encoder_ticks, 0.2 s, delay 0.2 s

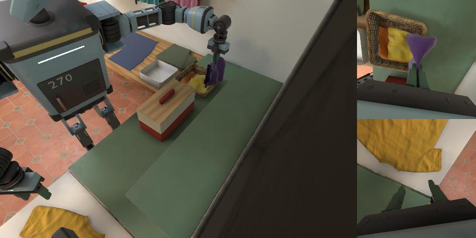R joints 104 66 -96 118 -98 84 -85, 416 -331 182, 7 -5 -100, -67 -74 -1, 61. L joints 98 87 -83 73 -90 90 -95, 370 685 221, 1 0 -100, 99 14 1, 3. Torso joints 486. Base. Camera 872 -122 817, -44 45 -78, 70 71 1
3230,2801,959,3394,929,3007,1080,61,3165,3039,1108,2883,1020,3073,962,3,486,0,0,2048

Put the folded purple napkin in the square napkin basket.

3230,2801,959,3395,929,3007,1080,61,3134,3049,1093,2896,1033,3022,965,6,486,0,0,2048
